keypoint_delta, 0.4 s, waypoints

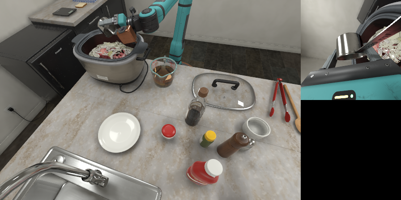R -242 337 691, -97 17 16, 23 81 54, 78. Camera 611, -5 82 57, 100 6 0

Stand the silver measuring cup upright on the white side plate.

R474492523504590510553579449
